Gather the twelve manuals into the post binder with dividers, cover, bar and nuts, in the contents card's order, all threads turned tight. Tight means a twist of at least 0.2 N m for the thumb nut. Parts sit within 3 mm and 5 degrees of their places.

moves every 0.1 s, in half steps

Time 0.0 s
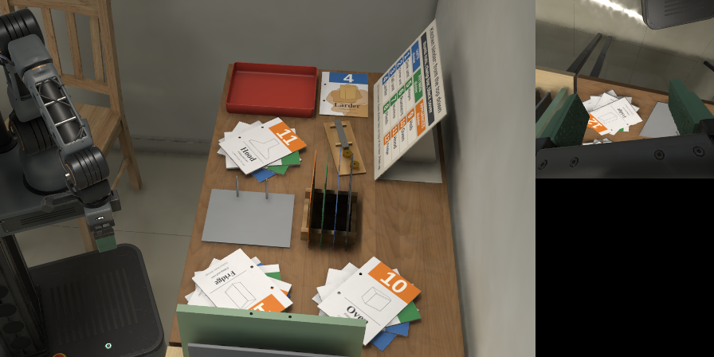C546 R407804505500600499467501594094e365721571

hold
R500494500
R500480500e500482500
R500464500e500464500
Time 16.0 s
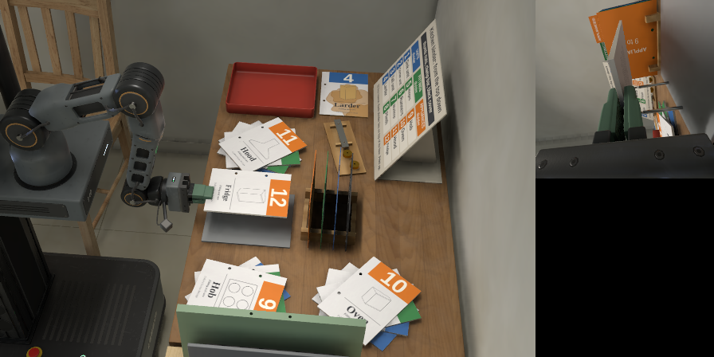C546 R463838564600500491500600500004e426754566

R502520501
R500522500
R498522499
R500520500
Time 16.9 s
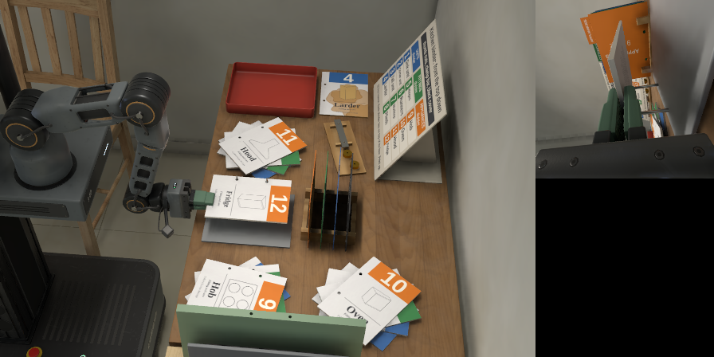C546 R464844564600499491501600499004e429761566

R500516500502500501500
R500536500501500503500
R500550500501500506500
R500548500500500507500
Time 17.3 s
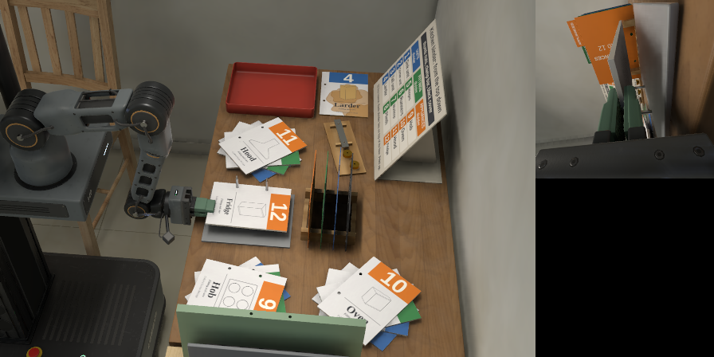C546 R464852564600503491497600500004e431767566

R500534500501500506512
R500516500501500503500
R500500500
hold
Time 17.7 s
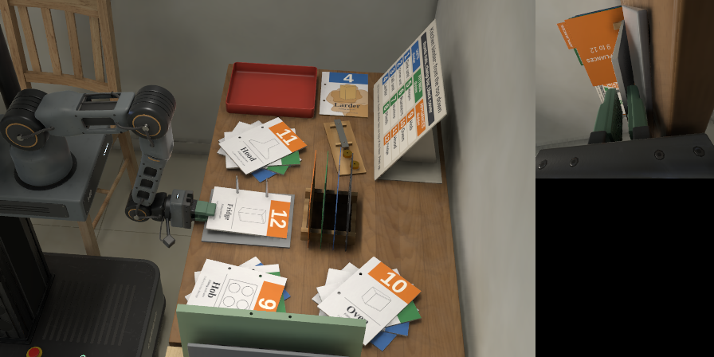C546 R464855564599505491495600500015e431770566

R498496499
R496500500
R490500501
R477500502
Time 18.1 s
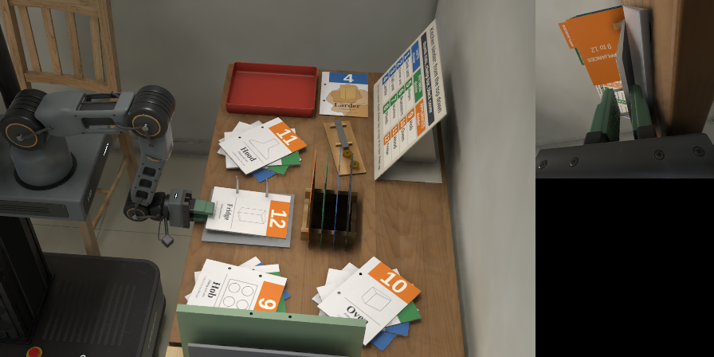C546 R462855564599505491495600500016e431770566

R470500502
R471500500
R477498502
R488492504
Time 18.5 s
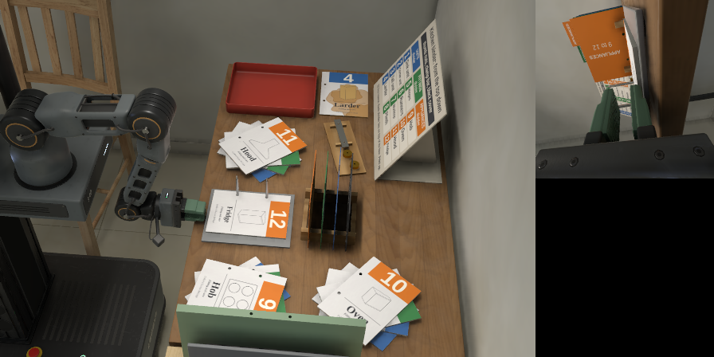C546 R456854564599505491495600500016e431771565

R497486508500500500507
R502470511
R504456517500498500516
R505440525507494504500
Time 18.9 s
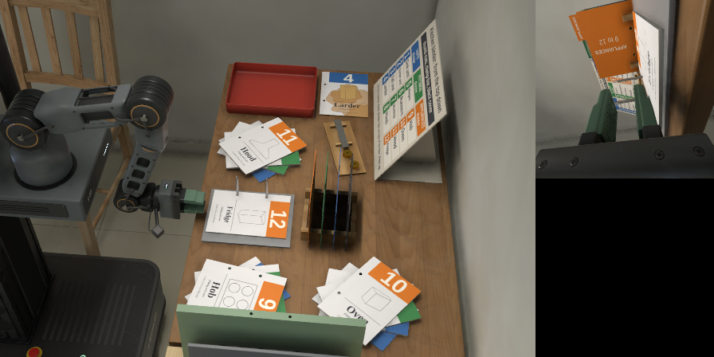C546 R457847567600505492495600500028e430765568

R511432538512488510522
R525438564524486522500
R540452590532486535517
R550472606536488540500
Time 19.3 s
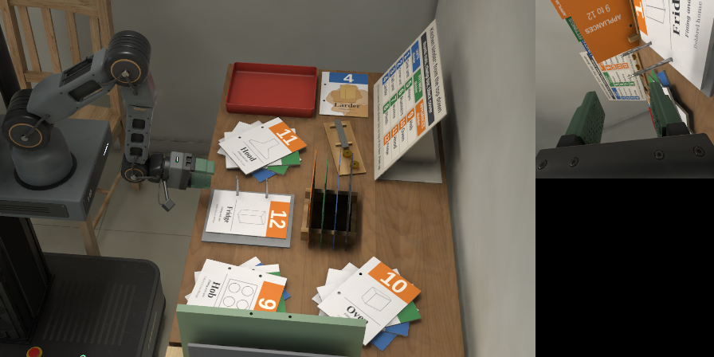C546 R463835583597524504475595518058e420741579

R555490610535492542517
R558500609537498543500
R557500611536502544517
R557500611536506547500
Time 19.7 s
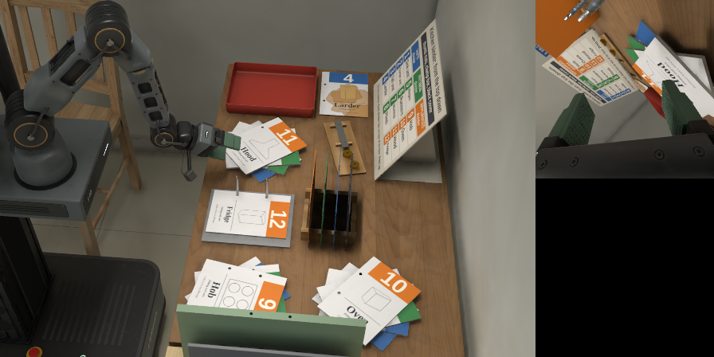C546 R476835606585550515448575541083e409730591

R555500610535510549514
R557500608534516551500
R560504606533520552500
R577516595534524555500
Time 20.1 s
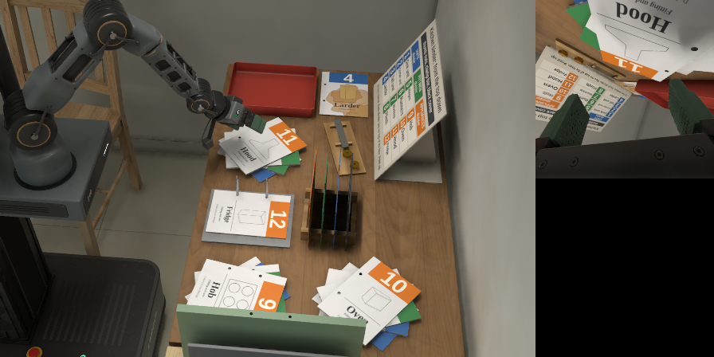C546 R489835629564574521434540564094e407731598

R595526581535530556500
R597530560530532550500
R589530546524528540500
R567526529517518525500
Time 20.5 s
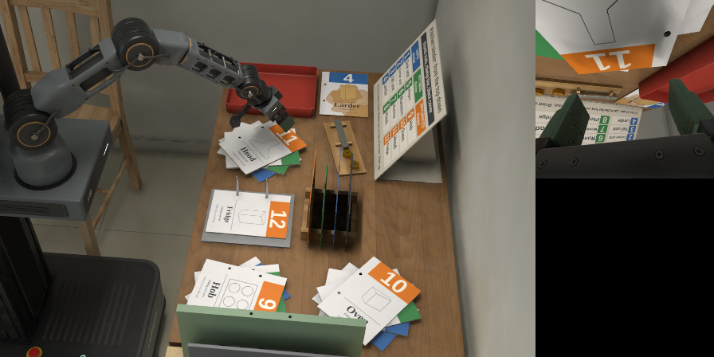C546 R508841642542587526442503582094e420749602

R543518514509508508500
R522508502
R508504498501500498500
hold
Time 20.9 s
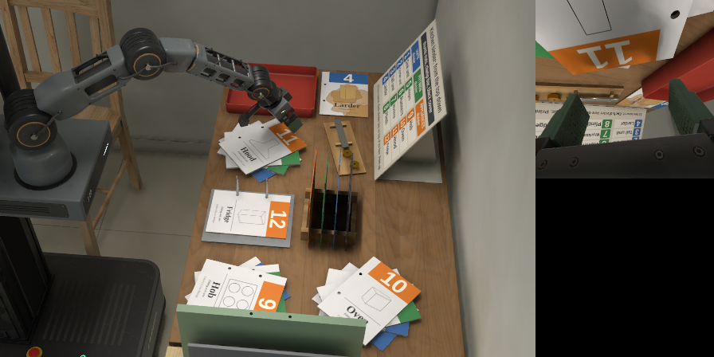C546 R512843643541587528444500583094e423756603

R499502497
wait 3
R501500498
hold
hold
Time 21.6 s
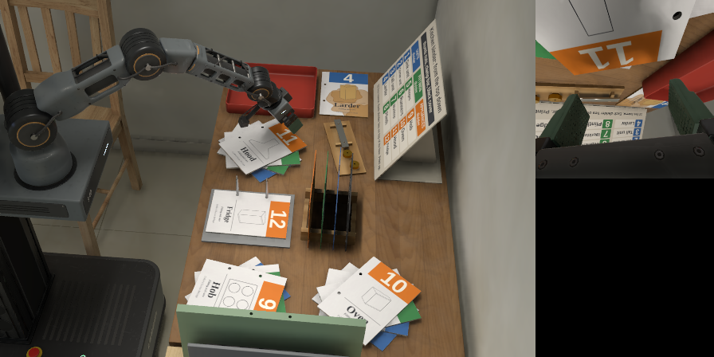C546 R512843642542587528444500583094e423756603

hold
R507506504
R513512509
R525522516
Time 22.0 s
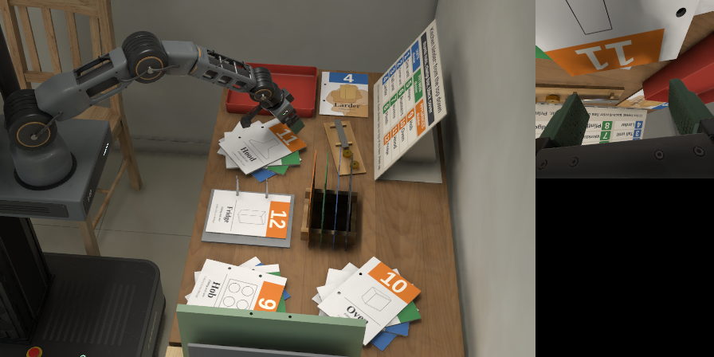C546 R514845644541587528444500583094e424759603

R536528521
R541538524
R540540523500502500500
R522536514
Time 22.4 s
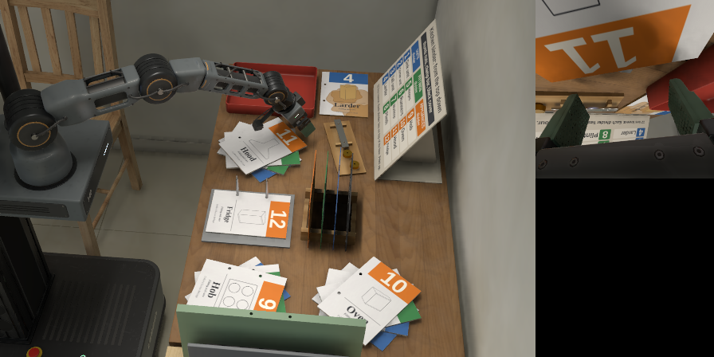C546 R522852648541587527445500583094e428777606

R503530502
R489516488501506498500
R480506473500514500500
R475498458500528500500
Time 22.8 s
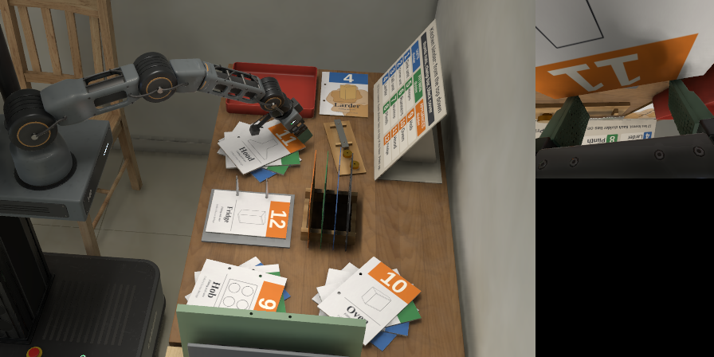C546 R520855645543587524451500587094e428776605

R473500447500542500500
R469502442500552500500
R464500441500554500500
R459500442500554500500
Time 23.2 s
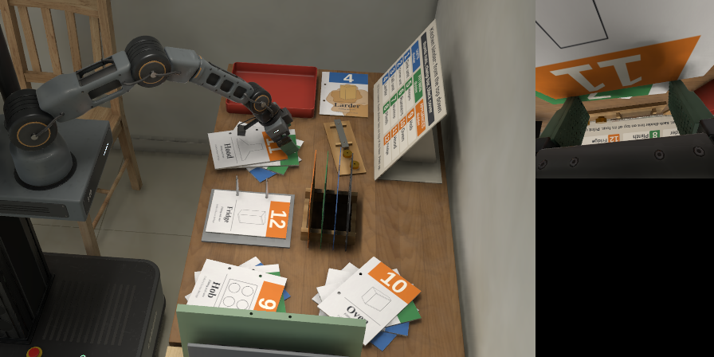C546 R513855633550586508486500599094e425763604

R457500448500550500500
R463500464500536500500
R473498480499522502500
R488492492499510502500
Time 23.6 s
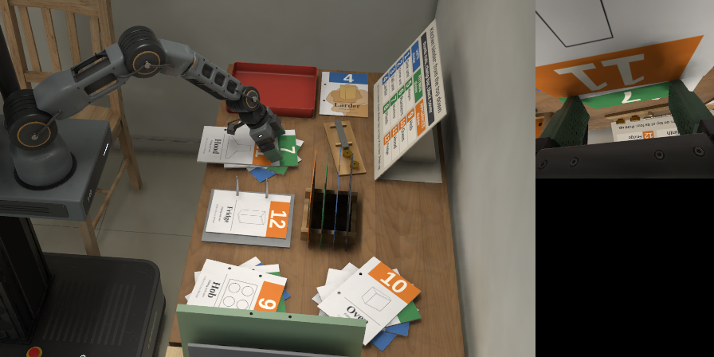C546 R506855626550587496508500600094e422756604

R497484498500502500494
R487472501504494500500
R472462506510486499483
R453456510517472492500
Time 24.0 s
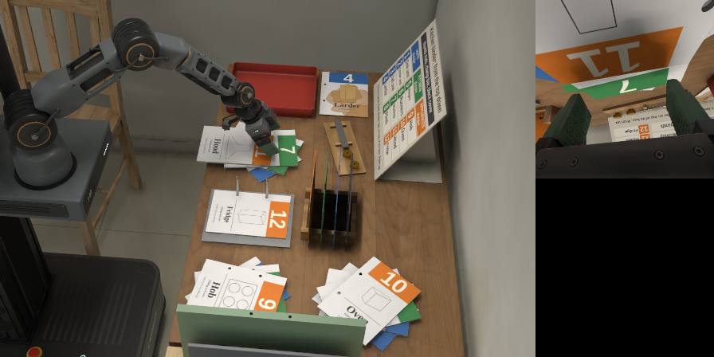C546 R502849627551586504501495600084e420749603

R439462513520464487500
R454476508516474489500
R482492502
hold
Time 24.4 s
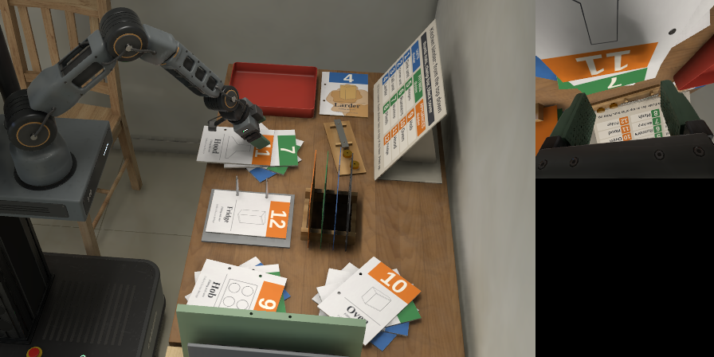C546 R495844628554582520485486598077e415740599

hold
hold
hold
R494500501501498498484
R466496504500486486500
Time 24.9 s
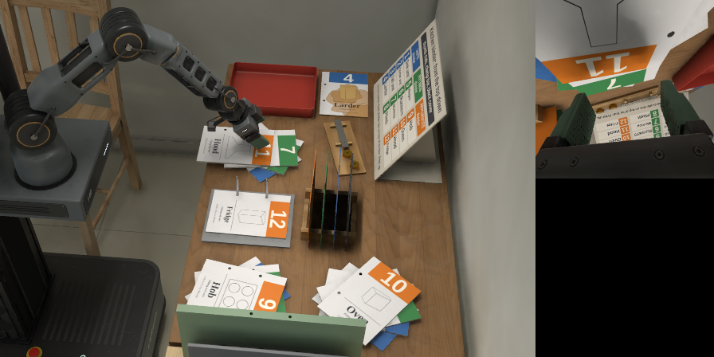C546 R493844629554581521483485598077e415739599

R436492506496476469500
R415488507490470453475
R404488502475470443500
R407492504460474443484
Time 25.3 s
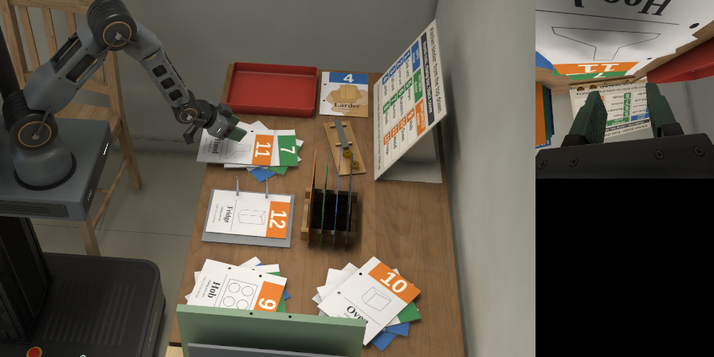C546 R476842631573564526462505592043e409734601

R421496504448480448500
R428496501442484450493
R434496503438486455500
R440496504434488458500
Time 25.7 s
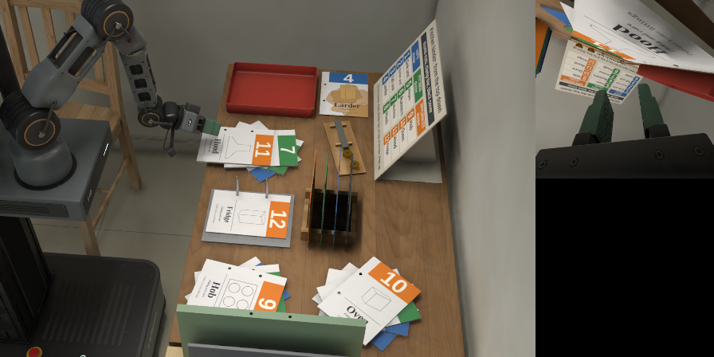C546 R461841631589543513463556574032e404736613

R445496505435492460500
R447498504431494463500
R450504504428496463500
R455510504428498463500
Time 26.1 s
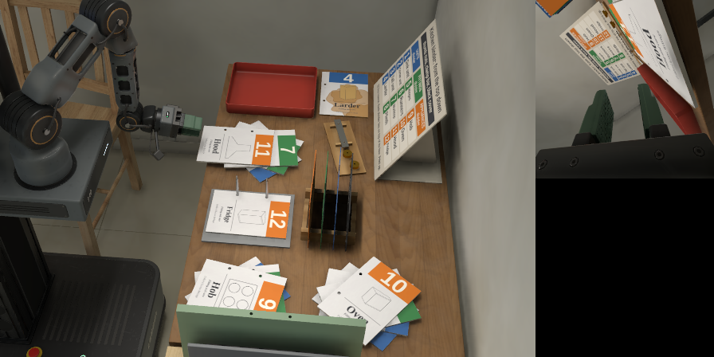C546 R449841631598520500481592534032e399744627

R469520504437504469500
R482526502451508473500
R493530500467506481500
R497526501480504490500
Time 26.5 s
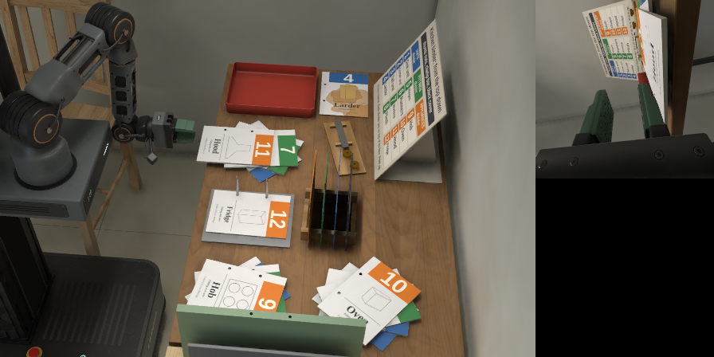C546 R446846631600501492499600502032e398760638

R500514500491502496500
hold
hold
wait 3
R501500503
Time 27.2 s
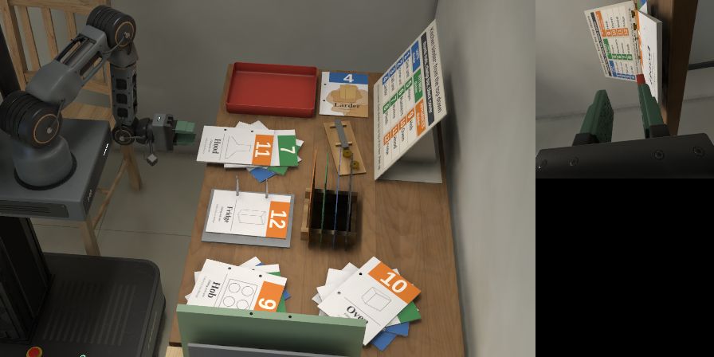C546 R446847631600500491500600500032e398763639

hold
hold
R500502500
R501510503
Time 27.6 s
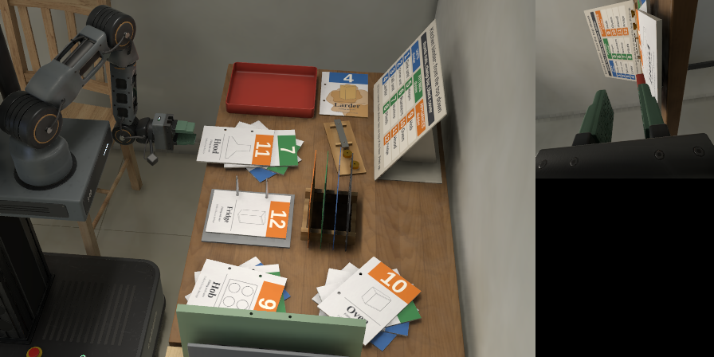C546 R446847632600500491500600500032e398763639

R501520503
R501536503
R503546502
R519538500
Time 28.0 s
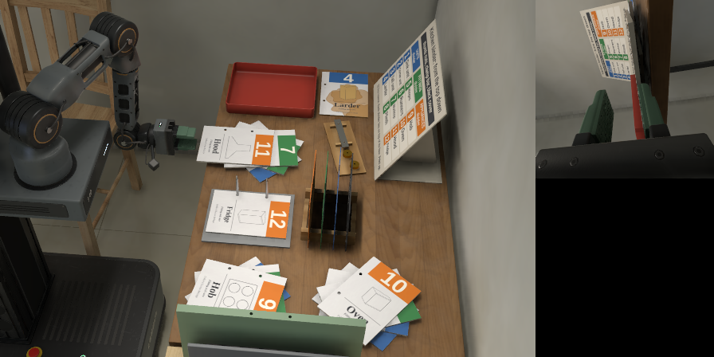C546 R446854632600500491500600500032e399770640

R531522496
R534510496
R525502497
hold
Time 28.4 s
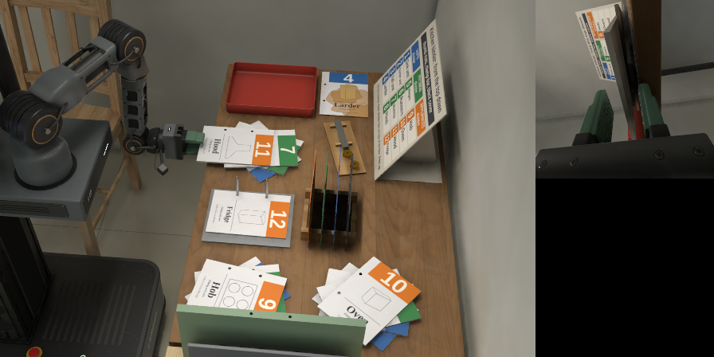C546 R453857632600500491500600500032e404773637

R504500500
hold
R500500500500500500468
hold
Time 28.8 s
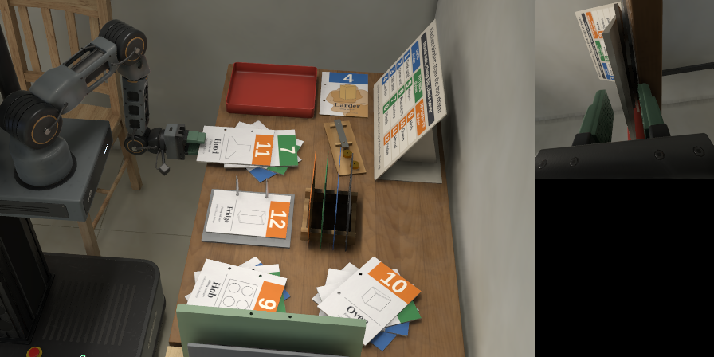C546 R453857632600500491500600500032e404773637

hold
hold
hold
hold
